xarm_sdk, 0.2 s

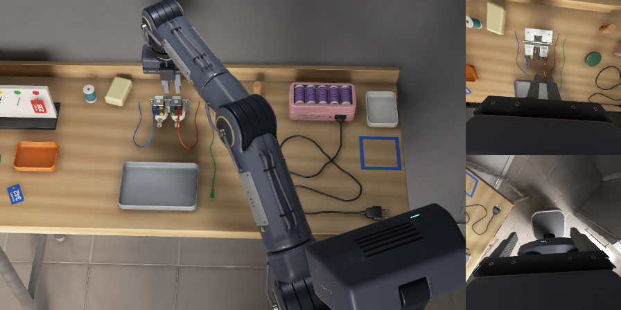R 375 45 289, 0 0 -100, 0 -100 0, 110. L 215 774 181, 0 0 -100, 71 -71 0, 14. Camera -409 -128 1567, 36 41 -84, 73 -68 -2
right.set_servo_cartesian([374.5, 45.3, 289.3, 179.9, 0.1, 0.0])
right.set_gripper_position(850)
left.set_servo_cartesian([214.5, 774.4, 180.8, -180.0, 0.1, 45.0])
left.set_gripper_position(110)

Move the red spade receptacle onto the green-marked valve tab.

right.set_servo_cartesian([374.6, 45.2, 289.5, 180.0, 0.1, 0.0])
left.set_servo_cartesian([215.1, 774.0, 180.9, -179.9, -0.1, 44.9])
